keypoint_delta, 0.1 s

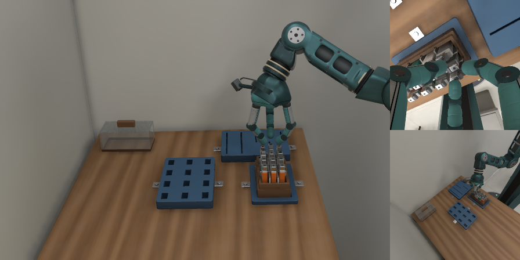R 151 582 1137, 1 100 0, 90 -1 44, 23, tips 0 -21 151, 17 10 151, -17 10 152. Base. Camera 686, -2 44 90, 100 6 0

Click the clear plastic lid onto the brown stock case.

R495488504491500495503501501t500497500i503502501m496502500 B500500500
